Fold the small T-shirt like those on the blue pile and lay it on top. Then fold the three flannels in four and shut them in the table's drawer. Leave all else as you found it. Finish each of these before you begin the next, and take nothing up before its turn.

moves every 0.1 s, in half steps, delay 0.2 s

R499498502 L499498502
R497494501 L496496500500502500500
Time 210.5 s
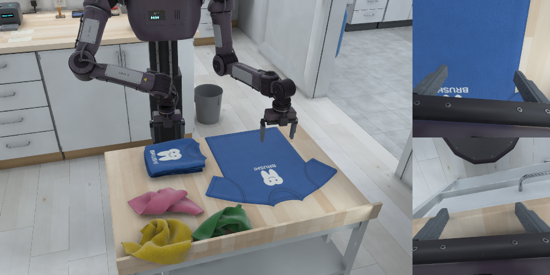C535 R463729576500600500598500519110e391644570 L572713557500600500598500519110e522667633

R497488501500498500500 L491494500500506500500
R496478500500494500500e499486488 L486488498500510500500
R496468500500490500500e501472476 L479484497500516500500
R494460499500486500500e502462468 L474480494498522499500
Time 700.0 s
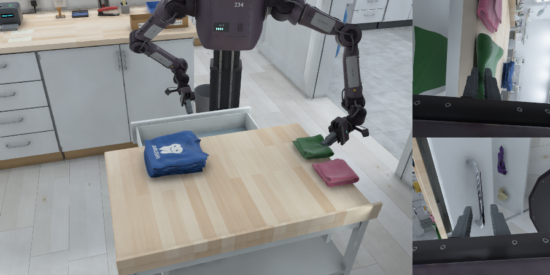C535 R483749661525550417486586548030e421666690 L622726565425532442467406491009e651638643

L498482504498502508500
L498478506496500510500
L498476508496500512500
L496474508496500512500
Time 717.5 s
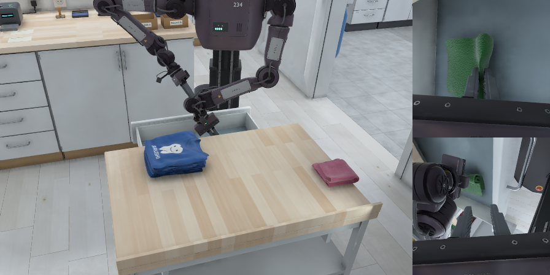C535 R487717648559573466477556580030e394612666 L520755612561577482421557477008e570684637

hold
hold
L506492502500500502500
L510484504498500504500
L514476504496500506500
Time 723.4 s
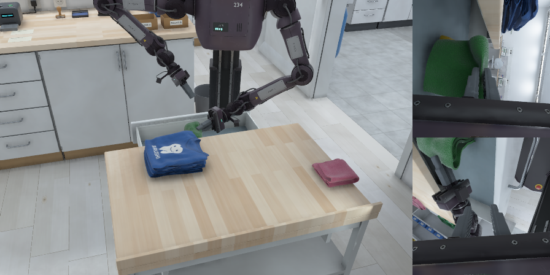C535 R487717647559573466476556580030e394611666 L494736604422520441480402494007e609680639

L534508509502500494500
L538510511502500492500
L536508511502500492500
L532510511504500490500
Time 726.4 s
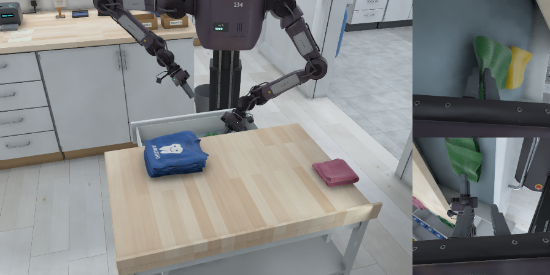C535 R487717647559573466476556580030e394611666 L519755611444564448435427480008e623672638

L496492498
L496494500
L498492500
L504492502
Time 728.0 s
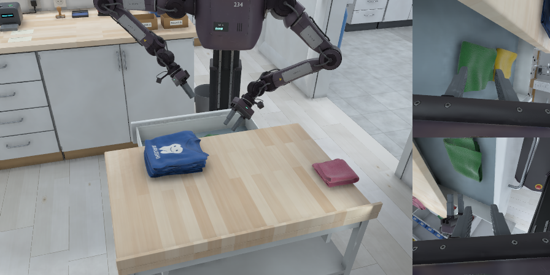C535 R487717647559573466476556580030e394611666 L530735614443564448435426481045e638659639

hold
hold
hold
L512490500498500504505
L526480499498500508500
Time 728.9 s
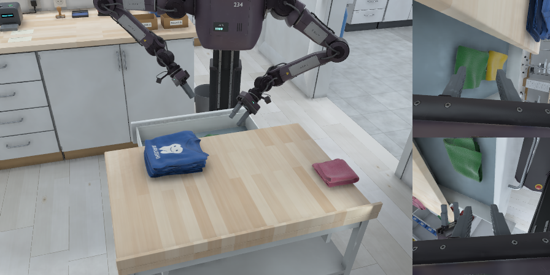C535 R487717647559573466476556580030e394611666 L536728614440559447439423482050e644651643

L594444492494500520500
L596450492492500520500
L592460488494500518500
L588470486494500516510
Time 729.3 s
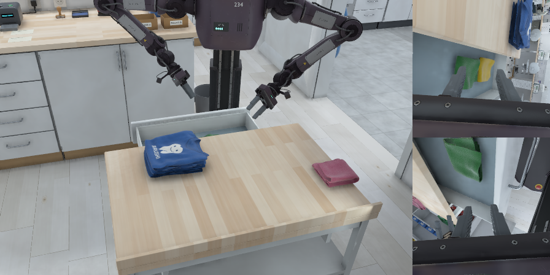C535 R487717647559573466476556580030e394611666 L555716612433549444451414485050e655630653

L586482484494500512500
L584492484496498510500
L586496482496496508500
L588496480494494508500
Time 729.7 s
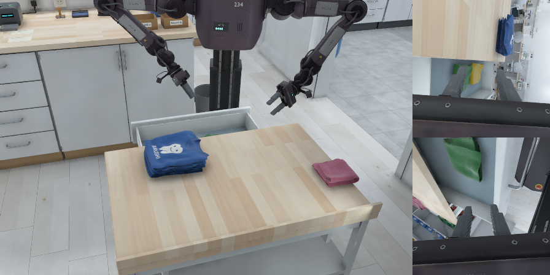C535 R487717647559573466476556580030e394611666 L577709608427538442462408489050e657613662

L590496478494496508500
L587496476496496506500
L587496472496496506500
L585496470496496506500
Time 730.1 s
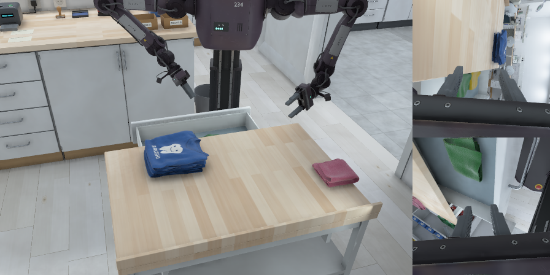C535 R487717647559573466476556580030e394611666 L596708604427531439468406490060e657611663

L579496466496496506500
L575498462496496506500
L567498456496496506500
L561498451496496506500
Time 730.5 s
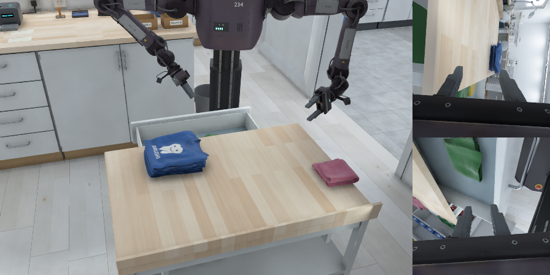C535 R487717647559573466476556580030e394611666 L615708596427526436472404492060e657616660

L557500443498494504500
L554506433498492504500
L554512423496492504500e485566454
L552518417496492504500e477580455
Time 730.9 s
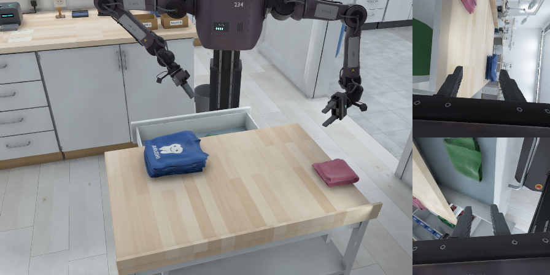C535 R487717647559573466476556580030e394611666 L628708584429522434477403493060e656625654

L548518413496494502500e469588465
L544522415498494502500e457602473
L538524419498494502500e443606473
L534526427498494500500e431600466
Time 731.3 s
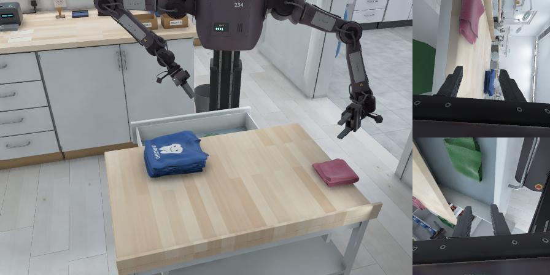C535 R487717647559574466476556580030e394611666 L639712565431519430480402494060e649644646

L524528433e431576454
L513530438
L503528440500498500500
L497526444e459506439
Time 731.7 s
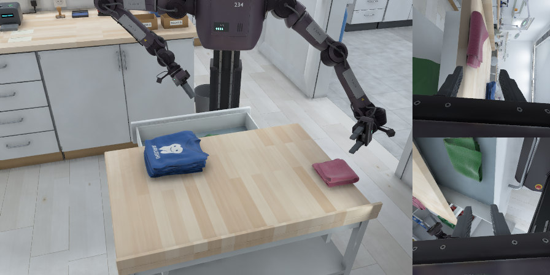C535 R487717647559573466476556580030e394611666 L646718549432517428481402495060e634661636

L495520456
L495512470e489486466
L496506482e514480488
L496500492e516484500
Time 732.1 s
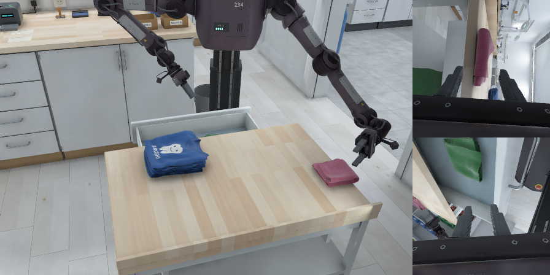C535 R487717647559573466476556580030e394611666 L645723539433517428481402495060e628661626

L498498500e508492502
hold
hold
L494500496
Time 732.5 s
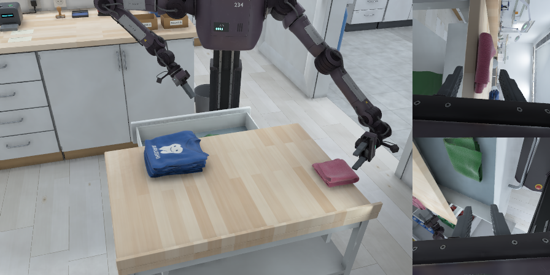C535 R487717647559573466476556580030e394611666 L645724537433517428481402495060e630659626

L490502490500496498500
L480500484500494496500
L478498483500492494500
L476496481500494496500
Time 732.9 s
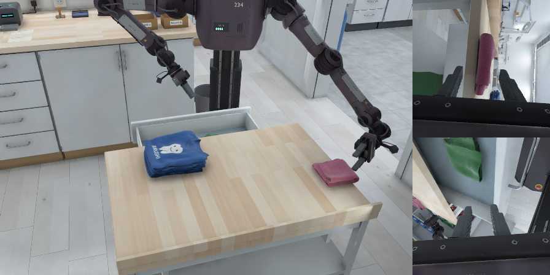C535 R487717647559573466476556580030e394611666 L644725535434518427480402494060e631659626

L478498481502496496496
L480500482
L482500486500498498500
L482500488
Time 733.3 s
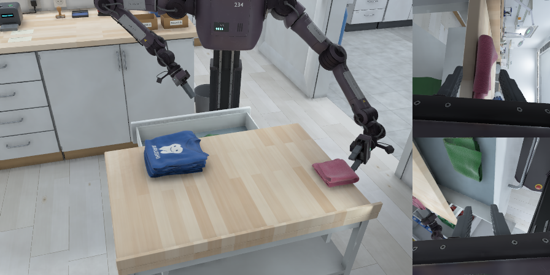C535 R487717647559573466476556580030e394611666 L639725531438520425477403493060e636657633

L484502488500500498500
L484502488
L486502490
L490500494
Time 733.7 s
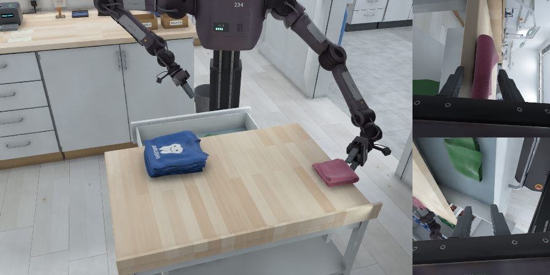C535 R487717647559573466476556580030e394611666 L635726527438521424476403493056e635658631

L494500498
L498498500
hold
hold
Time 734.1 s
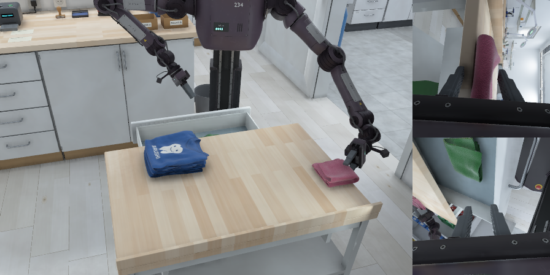C535 R487717647559573466476556580030e394611666 L633726526439521424476403492056e634658630

L498498502
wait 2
L496496502
hold
L494496502500500500500
hold
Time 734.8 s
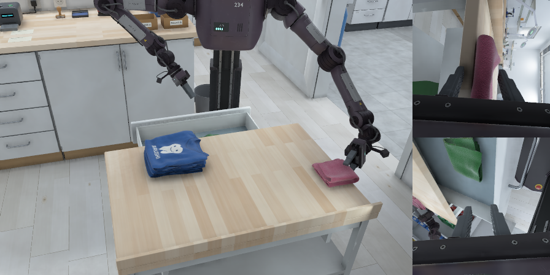C535 R487717647559573466476556580030e394611666 L633726525439522424475403492056e634658630

hold
L496494504500500500485
L494490504
L494484502
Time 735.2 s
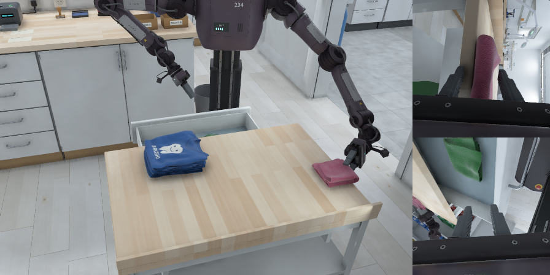C535 R487717647559573466476556580030e394611666 L633726525439522424475404492056e635658631

L496480502
L492476498
L492478500498500500500
L492482500
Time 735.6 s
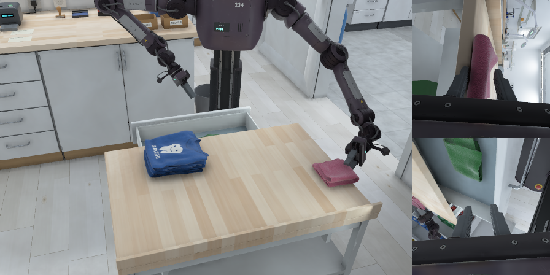C535 R488717647559573466476556580030e394611666 L633724526439523424475404492041e638656634

L496490500
L494492498
L492494496
L490496496
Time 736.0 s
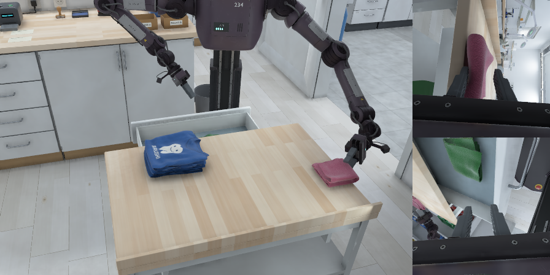C535 R487717647559573466476556580030e394611666 L633721526439522424475404492041e639655635

L490498496
L490498496
L490498496
L490498498
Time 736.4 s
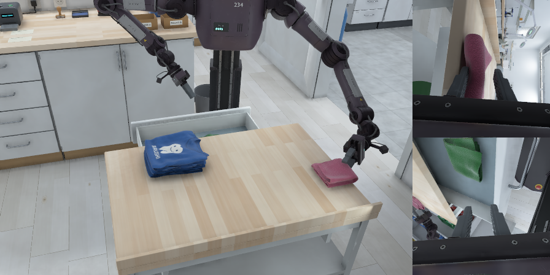C535 R487717647559573466476556580030e394611666 L631721524439521424475403493041e638655634

L494498500
L496498500
hold
hold
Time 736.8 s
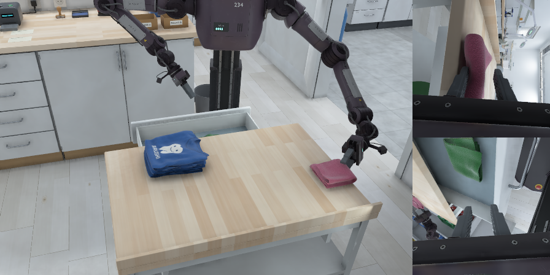C535 R487717647559573466476556580030e394611666 L629721524439521424475403493041e638655634

hold
L500498502500500500489
hold
hold
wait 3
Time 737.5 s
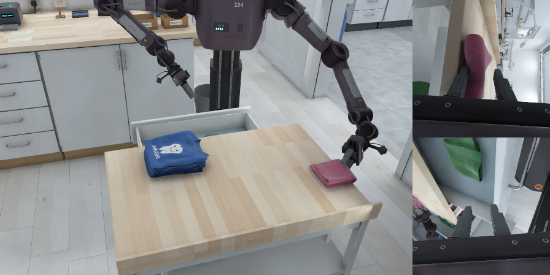C535 R487717647559573466476556580030e394611666 L629721523439521424475403493030e638655634

L500500502500500500490
L500502504
L500506504500500500492
L502508504
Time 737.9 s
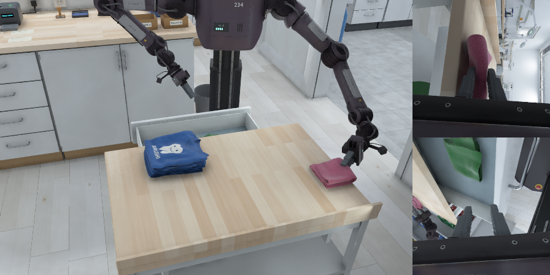C535 R487717647559573466476556580030e394611666 L629722524439522424475403493020e638656634

L502506502500500500493
L500504502500500500493
L498502502500500500494
L500500502500500500494
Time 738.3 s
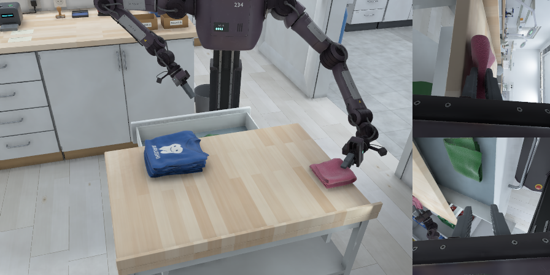C535 R487717647559573466476556580030e394611666 L630723524439521424475403493011e636657632

L500498502500500500494
hold
hold
L498498502500500500495
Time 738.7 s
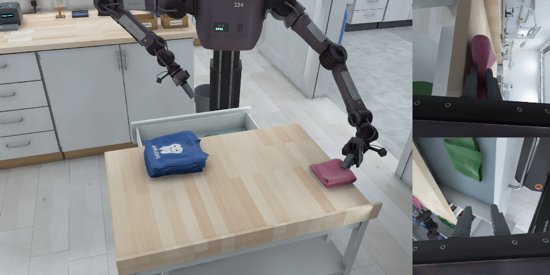C535 R487717647559573466476556580030e394611666 L630724524439521424476403493010e636657632

L498498502500500500495
L498498502500500500495
L500498502
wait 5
L500494502
L500490504498500502500
L500486506498500504500
L500482506498500504500
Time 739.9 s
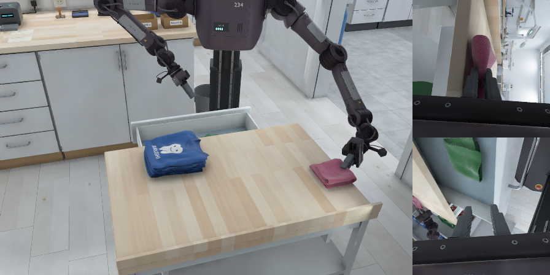C535 R487717647559573466476556580030e394611666 L630723524439521424476403493010e636657632

L500476506498500506500
L500474508498500506500
L500472508498500506500
L498474510498500508500
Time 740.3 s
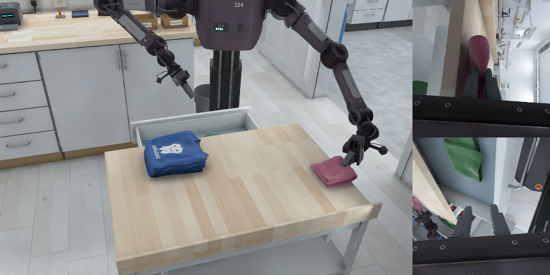C535 R487717647559573466476556580030e394611666 L630719525438518424480402494010e639656635

L496470512496500508500
L492468516496500506500
L488464520498500506500
L485462524498500508500
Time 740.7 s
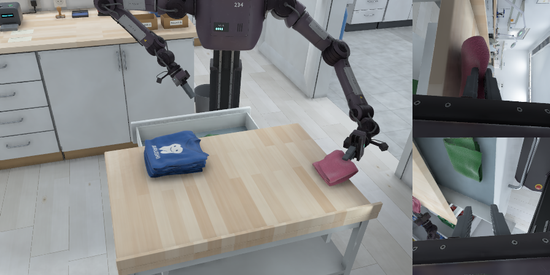C535 R487717647559573466476556580030e394611666 L630714526437514423484401495009e641655639

L483460528498500508500
L483460528496500506500
L483462526496502506500
L485468524498502506500
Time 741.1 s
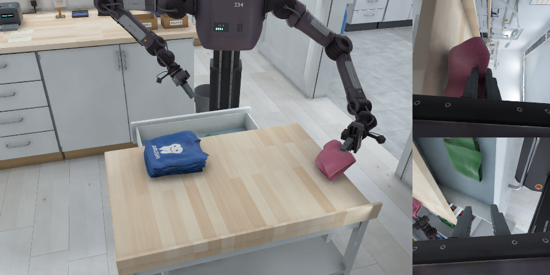C535 R487717647559573466476556580030e394611666 L627707531437510423489401496009e645651647

L488476518
L490484512498500504500
L494490506
hold
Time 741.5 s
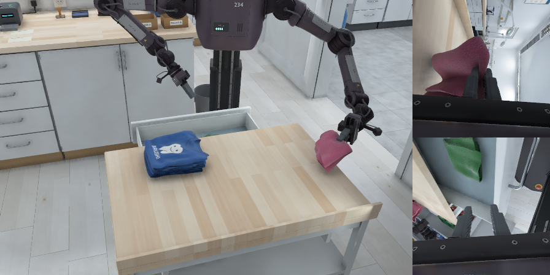C535 R487717647559573466476556580030e394611666 L624700536436507423492400498009e649647653

hold
hold
hold
hold
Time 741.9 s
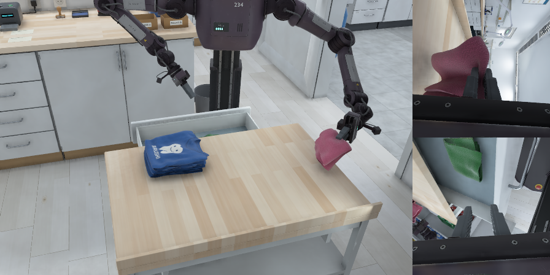C535 R487717647559573466476556580030e394611666 L624699536436506423493400498009e649647654

hold
hold
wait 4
L494498510
L488496518
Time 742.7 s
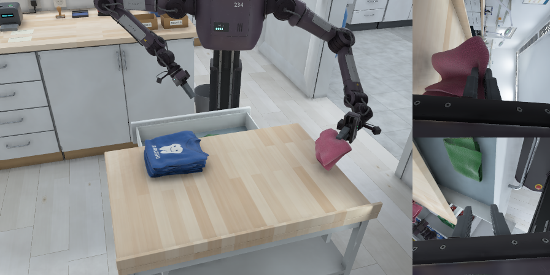C535 R487717647559573466476556580030e394611666 L624699536436506423493400498009e649647654

L479496533
L469496543
L459496555
L455494563
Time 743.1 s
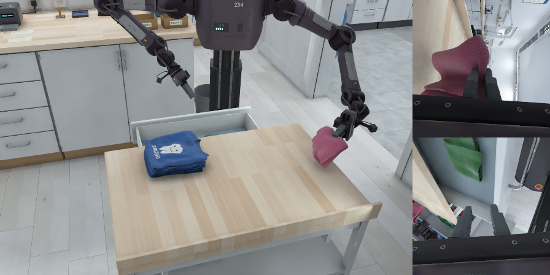C535 R487717647559573466476556580030e394611666 L619699542436506423493400498009e651644658

L448496571
L442496575
L440496579
L438496581
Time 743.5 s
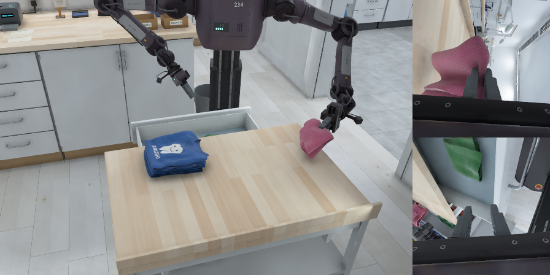C535 R487717647559573466476556580030e394611666 L610699555437506423493400498009e653638663

L434496580
L434496576
L436498572500500502500
L438498567
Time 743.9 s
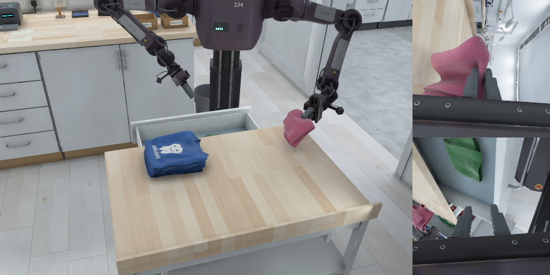C535 R487717647559573466476556580030e394611666 L596698572437506423493400498009e655629665

L435498564500500500500
L431500562
L425502562
L417502562500502498500
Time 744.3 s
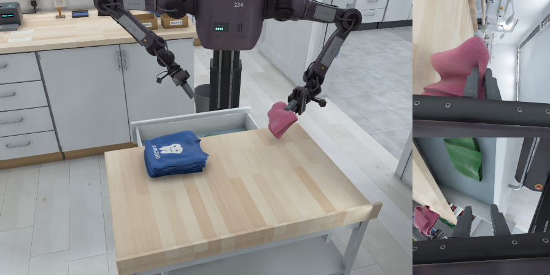C535 R487717647559573466476556580030e394611666 L582698587437506423493400498009e656628666

L413502562
L411502560502500498500
L409504558502500498500
L411506552
